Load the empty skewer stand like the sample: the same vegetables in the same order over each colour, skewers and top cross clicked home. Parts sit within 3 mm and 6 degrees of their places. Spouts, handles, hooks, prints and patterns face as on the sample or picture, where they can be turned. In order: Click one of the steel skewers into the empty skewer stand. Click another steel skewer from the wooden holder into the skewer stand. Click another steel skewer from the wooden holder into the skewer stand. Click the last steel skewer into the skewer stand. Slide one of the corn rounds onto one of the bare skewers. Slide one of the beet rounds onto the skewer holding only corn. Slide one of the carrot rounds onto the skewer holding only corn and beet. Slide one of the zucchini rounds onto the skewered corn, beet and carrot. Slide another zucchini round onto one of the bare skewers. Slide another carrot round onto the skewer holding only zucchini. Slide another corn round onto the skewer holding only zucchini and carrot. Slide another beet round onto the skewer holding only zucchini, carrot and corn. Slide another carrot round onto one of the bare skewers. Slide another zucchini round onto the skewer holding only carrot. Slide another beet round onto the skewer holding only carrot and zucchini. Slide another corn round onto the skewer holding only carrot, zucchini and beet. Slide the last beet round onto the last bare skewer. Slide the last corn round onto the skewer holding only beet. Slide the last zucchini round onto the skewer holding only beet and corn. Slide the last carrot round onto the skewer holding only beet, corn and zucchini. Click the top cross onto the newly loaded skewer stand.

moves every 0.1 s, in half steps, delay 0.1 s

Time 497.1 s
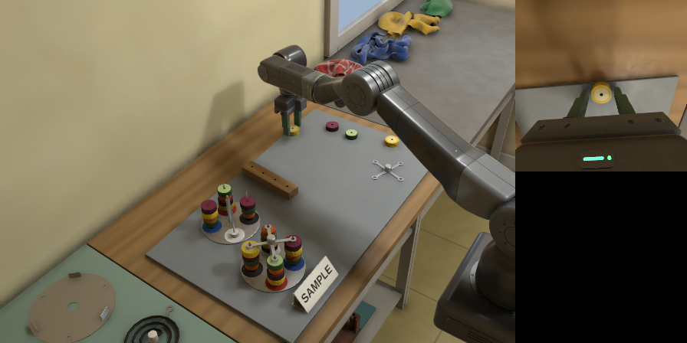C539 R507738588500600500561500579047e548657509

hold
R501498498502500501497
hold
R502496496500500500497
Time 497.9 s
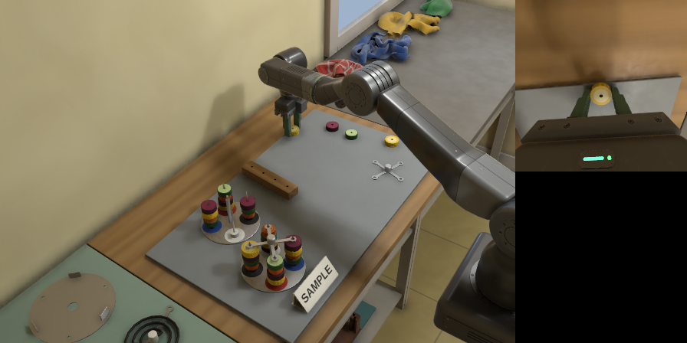C539 R507739588500600500561500579039e548657509

hold
hold
hold
R500480496
R498458490
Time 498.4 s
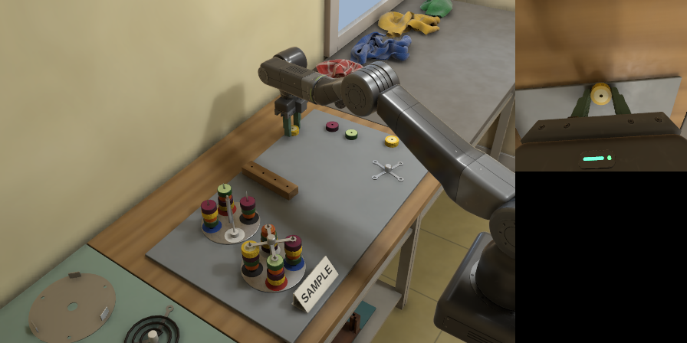C539 R507739588500600500561500579038e548657509

R492432473
R484418450
R476422427
R471438412
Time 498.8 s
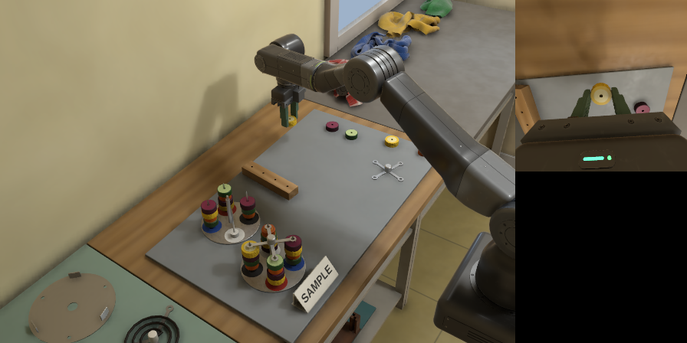C539 R504725581500600500561500579038e548645504

R468454405
R467464402
R467474397
R465478397
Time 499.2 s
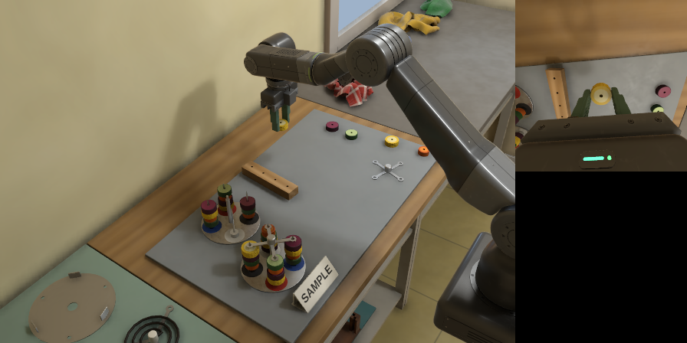C539 R497715560500600500561500579038e548627491

R465482397
R465486397
R466490395
R466494395
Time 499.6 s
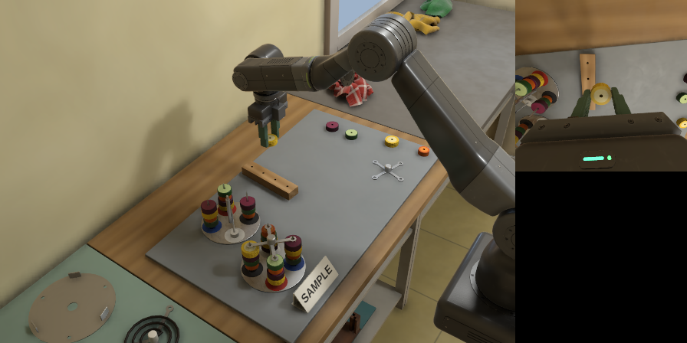C539 R489712538500600500561500579038e546616477

R466496395
R465496397
R465498397
R467500402
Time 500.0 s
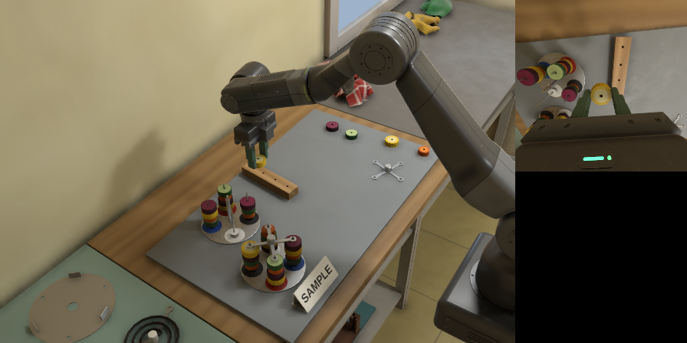C539 R481712515500600500561499579038e544609464

R472500415
R479502431
R485504453
R494506474
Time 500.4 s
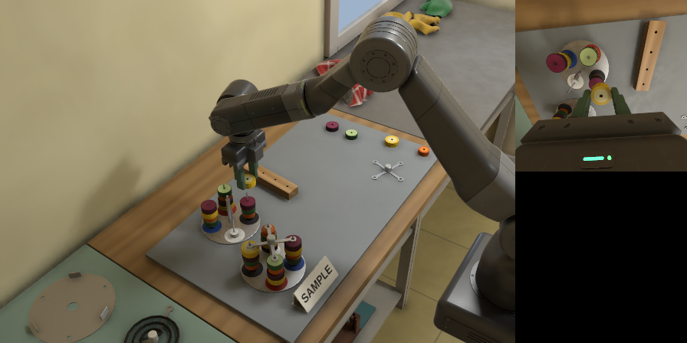C539 R475712497500600500561499579038e542607454

R498504490
R501500498
hold
hold
hold
